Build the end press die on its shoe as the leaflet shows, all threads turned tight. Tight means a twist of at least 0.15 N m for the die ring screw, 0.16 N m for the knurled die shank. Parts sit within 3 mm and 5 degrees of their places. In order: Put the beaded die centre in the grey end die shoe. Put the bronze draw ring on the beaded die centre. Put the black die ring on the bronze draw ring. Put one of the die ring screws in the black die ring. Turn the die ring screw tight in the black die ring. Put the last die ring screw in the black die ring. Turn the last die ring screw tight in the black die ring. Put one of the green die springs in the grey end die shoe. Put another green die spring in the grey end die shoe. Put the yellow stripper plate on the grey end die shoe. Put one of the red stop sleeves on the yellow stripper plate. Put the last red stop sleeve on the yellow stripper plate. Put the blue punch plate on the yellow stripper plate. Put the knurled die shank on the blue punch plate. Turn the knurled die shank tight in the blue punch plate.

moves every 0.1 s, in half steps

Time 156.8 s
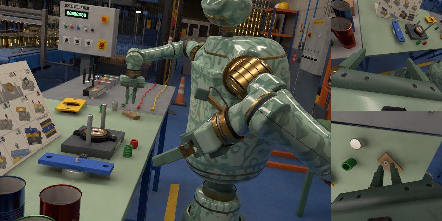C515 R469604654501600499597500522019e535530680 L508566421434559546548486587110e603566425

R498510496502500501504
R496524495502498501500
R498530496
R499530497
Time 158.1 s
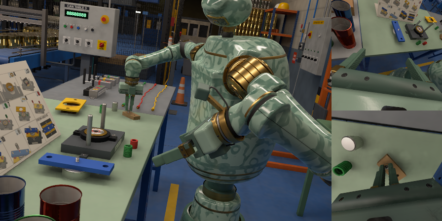C515 R469612653500600500597500523010e532532680 L508566421434559546548486587110e603566425

hold
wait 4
R502488501
R502470501
R500456496500498500500
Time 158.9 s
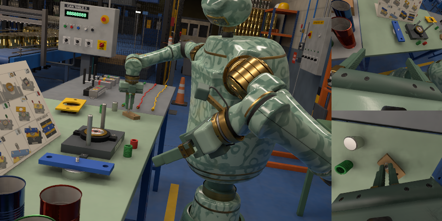C515 R469610653500600500597500523010e533531680 L508566421434559546548486587110e603566425

R500454488500494500500e508500502
R498466468500480500500e493508500
R492482444500462500500
R482494424500448500500
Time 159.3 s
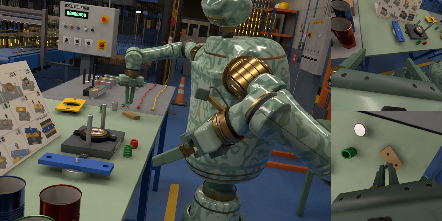C515 R468602647500600500593500538010e531532680 L508566421434559546548486587110e603566425

R474502415500440500500
R469504412500438500500
R466504412500438500500
R462502412500436500500
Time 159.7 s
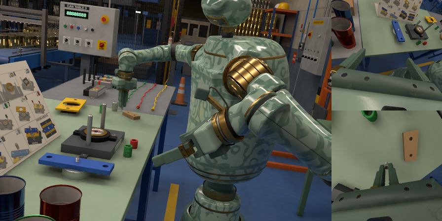C515 R462603628500600501566500575010e516538675 L508566421434559546548486587110e603566425

R461500414500436500500
R461496414500436500500e420512455
R461494414499438502500e421504448
R461492414499438502500
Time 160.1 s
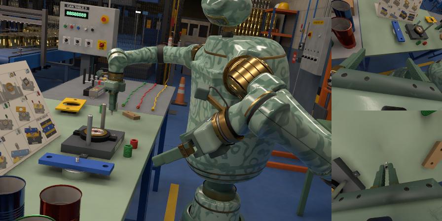C515 R453602609500600501524499597010e498541666 L508566421434559546548486587110e603566425

R462490415500436500500
R462488415500436500500
R463486413500436500500
R466486412500436500500
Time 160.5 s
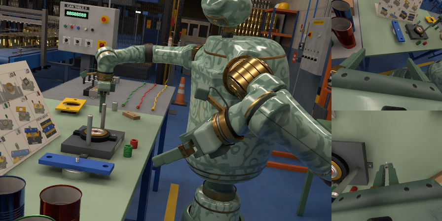C515 R446600593500600501482499598010e483540652 L508566421434559546548486587110e603566425

R467486411497436501500
R470488410497436501500
R472488411499438502500
R474490410500438500500
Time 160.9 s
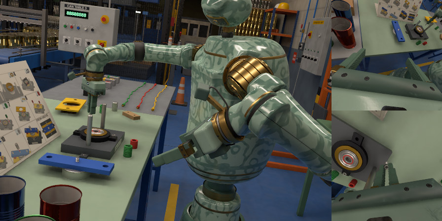C515 R438598571500600500434500576010e472538635 L508566421434559546548486587110e603566425

R475492408500436500500
R479498413499442502500
R483506423499454502500
R489514440499470502500
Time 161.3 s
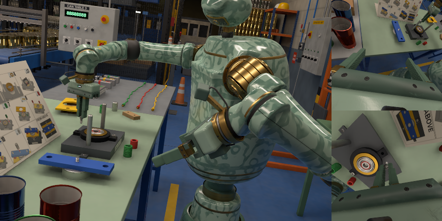C515 R434597555500600501411500545010e466536617 L508566421434559546548486587110e603566425

R494520464499486502500
R498518485
R499510497
hold
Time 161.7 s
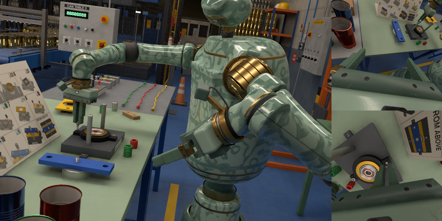C515 R432601548500600500407500536010e466538612 L508566421434559546548486587110e603566425

hold
hold
R499502502499500497500
R501506503500498496500
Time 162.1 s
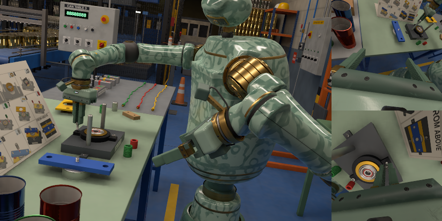C515 R432601548501600500407501536010e466538612 L508566421434559546548486587110e603566425

R502508504
R502508504
R501508503
R500508500
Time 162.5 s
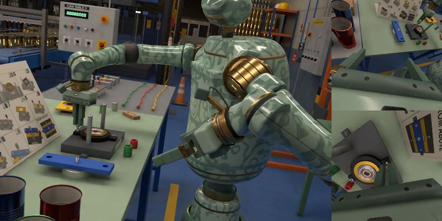C515 R432603548502600500407501536010e466539612 L508566421434559546548486587110e603566425

R501510498
R500510500
R500510500
R500510500
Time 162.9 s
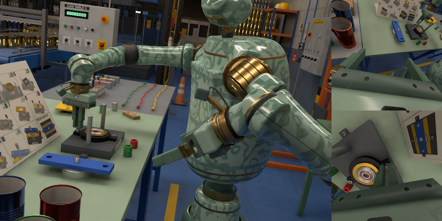C515 R432606548502600500407501536010e466540611 L508566421434559546548486587110e603566425

hold
hold
R500504500500500500510
R500504500500500500509
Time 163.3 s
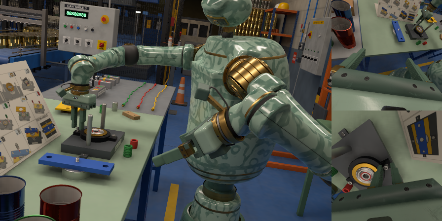C515 R432606548502600500407501536020e466541611 L508566421434559546548486587110e603566425

hold
R501498503
R501498503500478500500
R500498500500436500500
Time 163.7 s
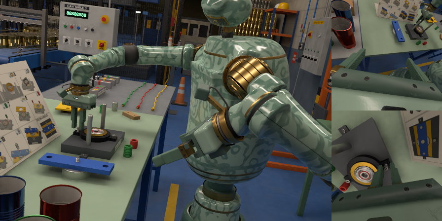C515 R432606548501600500403501524019e466540611 L508566421434559546548486587110e603566425

R501498498498406499500
R503498499498396499500
R502498501498394499500
R500498500498394499500
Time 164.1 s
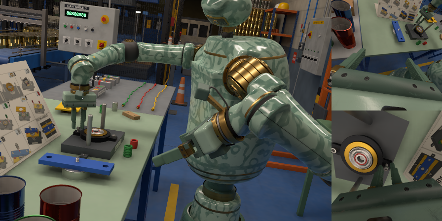C515 R432606548502600500414502449019e466537611 L508566421434559546548486587110e603566425

R500498500498394499500
R502498501497394501500
R502500501500418500500
R500498500500460500500
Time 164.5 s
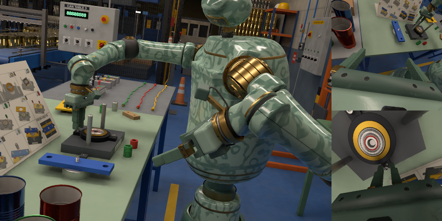C515 R432606548502600501463501407019e465534610 L508566421434559546548486587110e603566425

hold
hold
R502500501
R502500501500500500489
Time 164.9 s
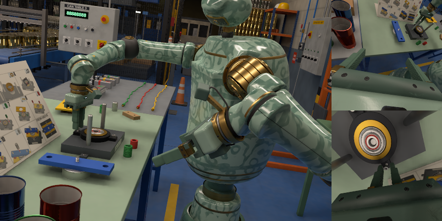C515 R432606548502600500464501407019e465533610 L508566421434559546548486587110e603566425

hold
hold
hold
R500500500500512500500e501510503
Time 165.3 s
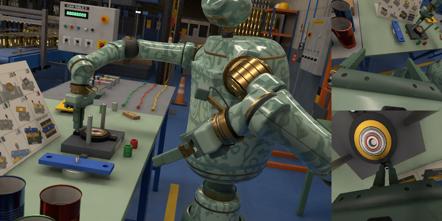C515 R433606548502600500464501407011e465533610 L508566421434559546548486587110e603566425

R500500500500550500500
R500500500502588501500
R500500500502604501500
R502500501502608501500
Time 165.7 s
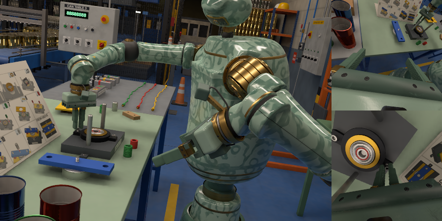C515 R432606548502600500415502447011e466536610 L508566421434559546548486587110e603566425

R502500501502608501500
R502500501500608500500
R500500500500608500500
R500500500502608501500
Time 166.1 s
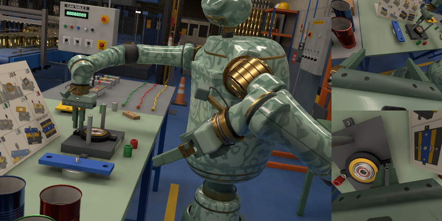C515 R433606548502600500403502524011e466539611 L508566421434559546548486587110e603566425

R500500500502608501500e502522501
R499500502502608501500
R499500502502608501500
R499500502502608501500
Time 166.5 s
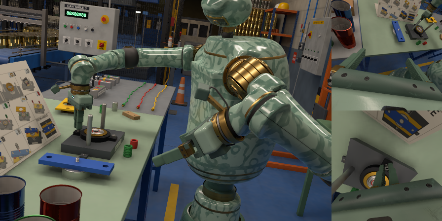C515 R432606548502600501450500587011e466543611 L508566421434559546548486587110e603566425

R500500500502608501500
R500500500502608501500
R500500500502608501500
R502500501502608501500e505528499
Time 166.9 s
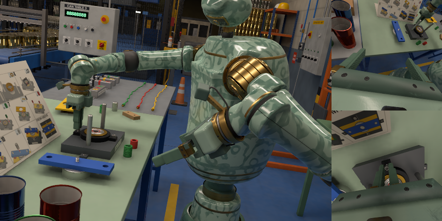C515 R432606548502600501528499596011e467547611 L508566421434559546548486587110e603566425

R502500501502610501500
R502500501500608500500
R503500499500608500500
R501500498502608501500e502508497
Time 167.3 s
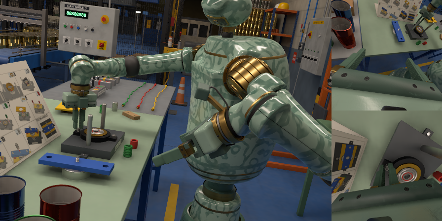C515 R433606548502600500589498546011e468553611 L508566421434559546548486587110e603566425

R501500498502608501500e498496499
R499500497500608500500
R497500498500608500500e499500497
R497498498502608501500
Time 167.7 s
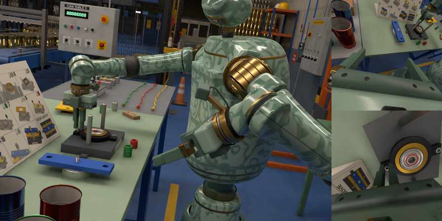C515 R433606548502600501595498467011e468553611 L508566421434559546548486587110e603566425

R495498497502606501500
R494500499501596503500
R494500499501560503500
hold
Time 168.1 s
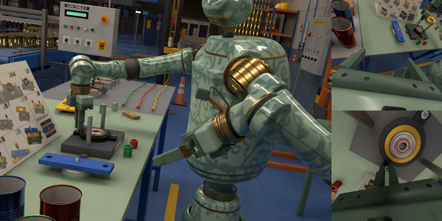C515 R434606548503600501562499422011e469556610 L508566421434559546548486587110e603566425

hold
R493500500498498503508
hold
hold
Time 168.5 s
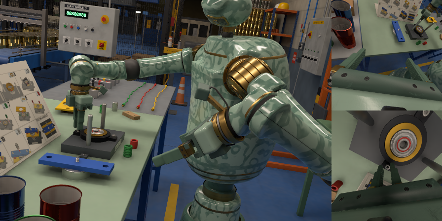C515 R432606548502600500563499422019e469556610 L508566421434559546548486587110e603566425

R498498499
hold
R500498500500472500500
R500500500500430500500
